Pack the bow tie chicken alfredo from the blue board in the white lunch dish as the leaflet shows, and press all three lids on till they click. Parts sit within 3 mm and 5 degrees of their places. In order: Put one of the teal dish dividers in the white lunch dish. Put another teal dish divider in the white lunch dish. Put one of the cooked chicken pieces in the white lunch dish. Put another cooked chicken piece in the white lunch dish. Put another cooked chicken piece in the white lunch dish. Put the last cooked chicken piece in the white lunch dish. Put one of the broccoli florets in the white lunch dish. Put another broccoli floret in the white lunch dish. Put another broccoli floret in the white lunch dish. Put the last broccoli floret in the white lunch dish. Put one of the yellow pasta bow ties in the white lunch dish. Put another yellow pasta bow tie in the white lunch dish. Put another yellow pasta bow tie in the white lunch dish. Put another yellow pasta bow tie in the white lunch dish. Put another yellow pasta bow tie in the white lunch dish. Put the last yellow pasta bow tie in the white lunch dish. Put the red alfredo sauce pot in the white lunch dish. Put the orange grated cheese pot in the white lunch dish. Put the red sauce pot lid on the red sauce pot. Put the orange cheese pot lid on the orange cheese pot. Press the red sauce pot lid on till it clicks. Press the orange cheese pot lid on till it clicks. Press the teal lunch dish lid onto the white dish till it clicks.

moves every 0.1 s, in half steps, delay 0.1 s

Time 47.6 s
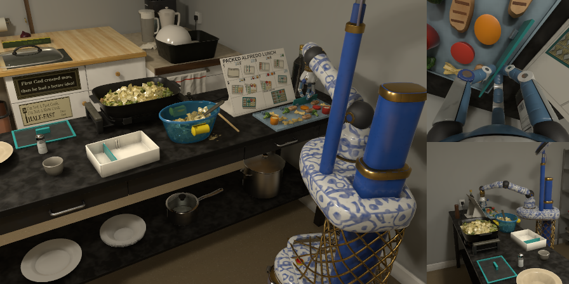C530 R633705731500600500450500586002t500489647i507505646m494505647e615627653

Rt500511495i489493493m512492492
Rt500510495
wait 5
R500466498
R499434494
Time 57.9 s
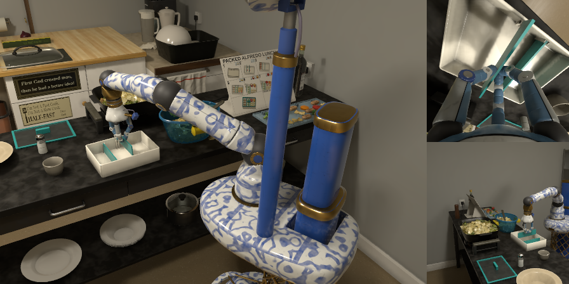C530 R413694588508600502417507445002t500490647i507505646m495505646e468623532

R500506500
R500508500
R500508500
R500506500
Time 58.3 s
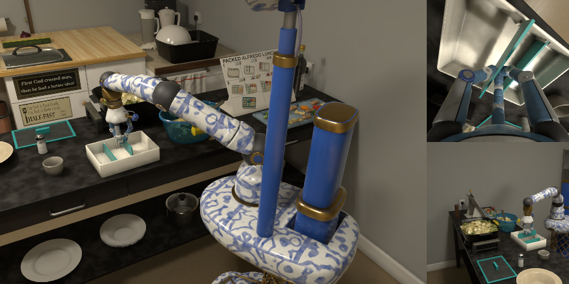C530 R413696588508600502417507445002t500490647i507505646m495505646e468624532

R500504500
hold
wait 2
R502502501
R500506500
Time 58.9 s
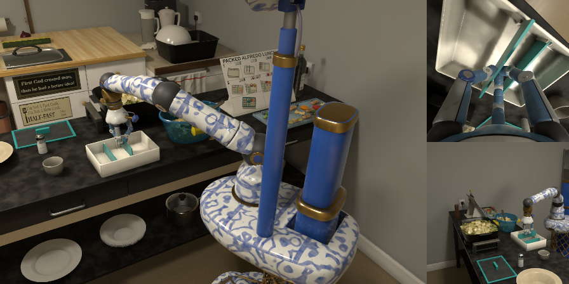C530 R413696588507600502417507445002t500490647i507505646m495505646e468624532

R500510500
R500510500
R500510500
R500510500
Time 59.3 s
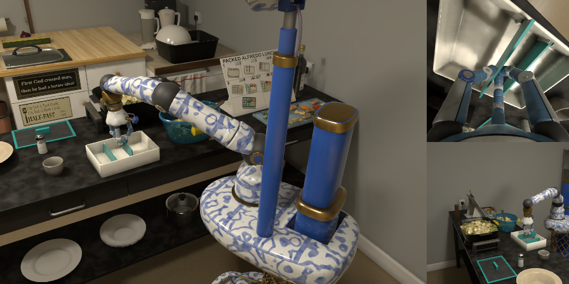C530 R413698588508600502417507445002t500490647i507505646m495505646e468625532

R500510500
R502510501
R502510501
R500510500
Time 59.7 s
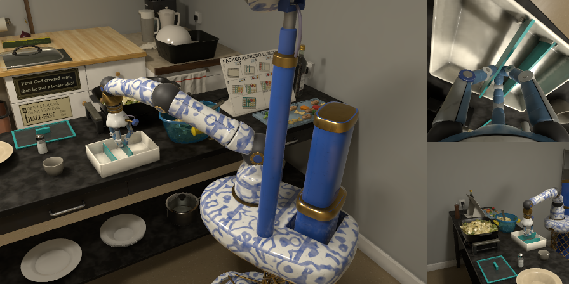C530 R413701589508600502417507445002t500490647i507505646m495505646e467626532

R500510500
R500510500e495508493
R500510500
R498510499
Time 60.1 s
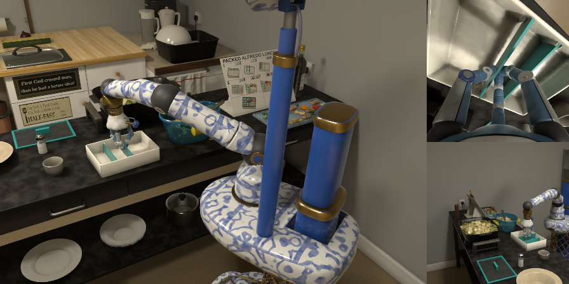C530 R413703589508600502417507445001t500489647i507505646m495505646e466627532

R500510500
R500510500
R500510500
R500512500
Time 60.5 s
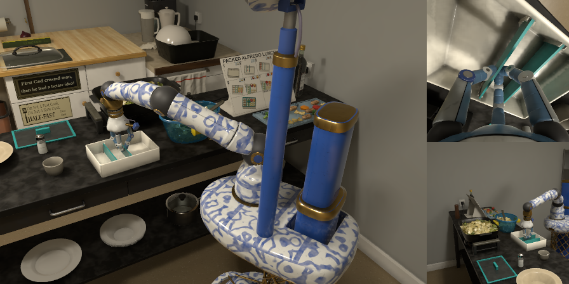C530 R413705588508600502417507445001t500489647i507505646m495505646e466628532

R500508500
R500500500
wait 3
R500500500
hold
Rt500509496i491494494m509493494
Rt500504499i496497498m504497498
R498500499500498500500t500499500i501500500m499500500
Ri501501500m499501500
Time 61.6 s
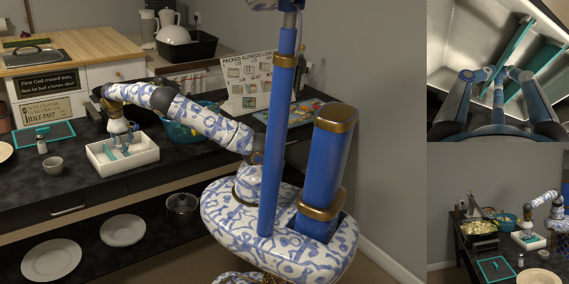C530 R413706588507600502417507445002t500489647i507505646m494505647e466628532

Rt500499499i501501499m499501499
Rt500498500i502501500m498501500
Rt500497500i503502500m497502500
Rt500491499i508504500m491504500
Rt500493499m491504500
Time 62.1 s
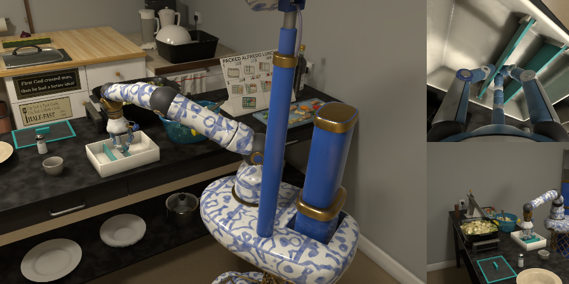C530 R413706588508600502417507444010t500485647i510507646m491507646e466628532

Rt500497499
Rt500500501
hold
Rm499500500
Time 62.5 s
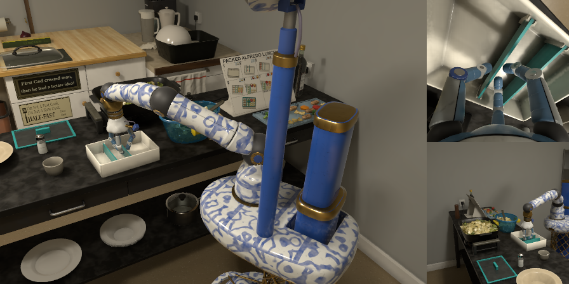C530 R413706588508600502417507444024t500480647i517510647m483510646e466628532

Ri501500501
hold
R502498501
R504474501499504502500
R507442501499508502500
R516420503500526503500
R523414507500550503500
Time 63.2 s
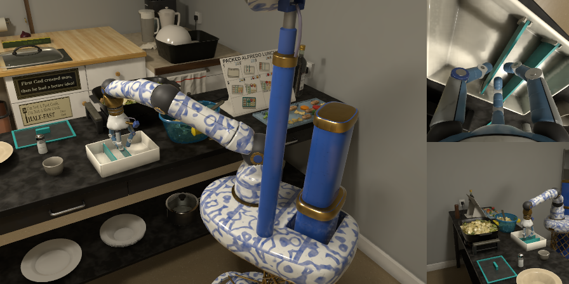C530 R414698589507600502415506448024t500480647i517510647m483510646e468623531

R529418506500566503500
R532426506500572503500e518468491
R532432506500572503500e517470489
R533432507500572503500e517470489
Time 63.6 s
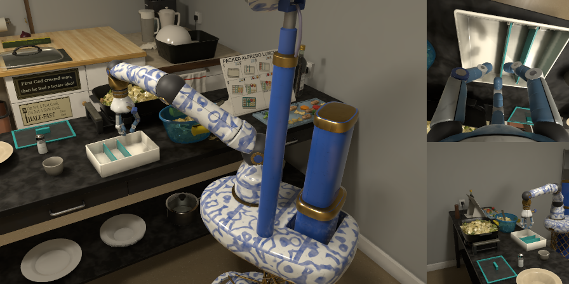C530 R420682590504600499400504494024t500480647i517510647m483510646e473615530

R533432507502568504500e519468490
R535430506502568504500e520470488
R532436506502556501500
R525450505500538500500
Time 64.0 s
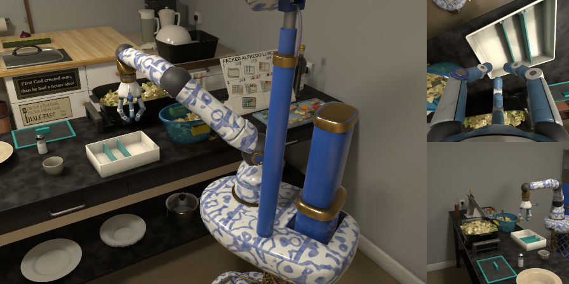C530 R427667591500600499410500543024t500480647i517510647m483510646e477608527

R513472503500520500500
R506488502
hold
R500500500
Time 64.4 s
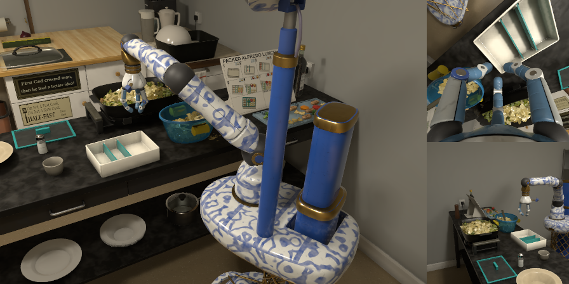C530 R429661592499600500416500555024t500480647i517510647m483510646e478607527

hold
hold
Rt500505499i505503499m496502500
Rt500521493i507504500m493504500
Rt500527484
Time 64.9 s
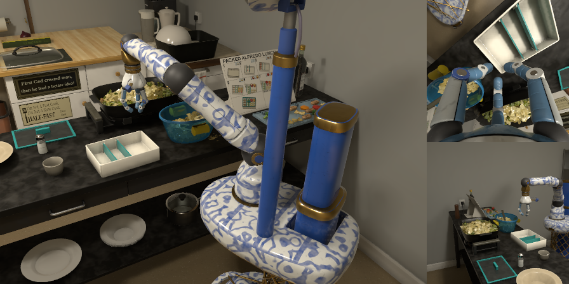C530 R429662592500600499416500554024t500487645i520512646m480512646e478607527

Rt500528478i504502500
Rt500524475
Rt500519479
Rt500514483
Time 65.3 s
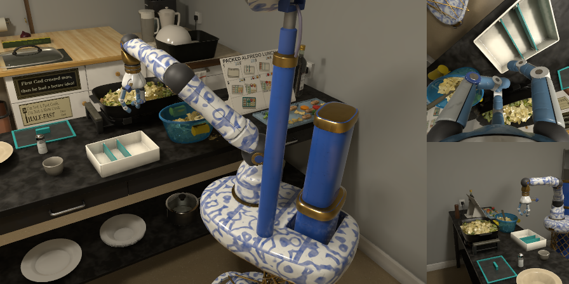C530 R429662592500600499416500554036t500522617i524514647m476514647e478607527

Rt500507485
Rt500503492
Rt500500495
Rt500499496
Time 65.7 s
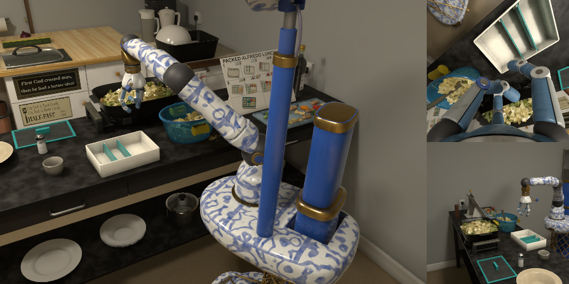C530 R429662592500600499416500554040t500528602i524514646m476514647e478607527

hold
Rt500499496
Rt500500498 B500496494
B499488483
B498479471
Rt500500501 B498470460
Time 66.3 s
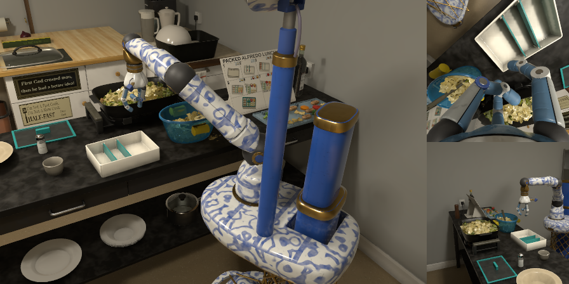C530 R434662598500600500418500557040t500528599i524514646m476514647e482607534

B497463449
Rt500500501 B495456440
Rt500501502 B494450432
B494446427
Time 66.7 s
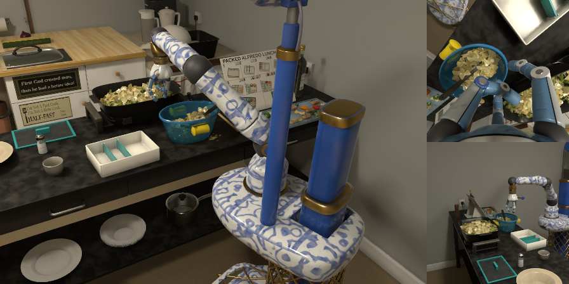C530 R462662628500600500428500569040t500528600i524514646m476514647e501607559

Rt500501502 B493444422
Rt500500501 B493442419
B493442420
B493442422
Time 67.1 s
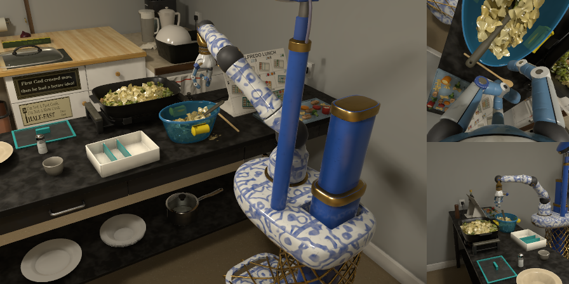C530 R509662663499600500445500584041t500529602i524514646m476514647e532607587

B493445425
B495450432
B496456439
B496462448
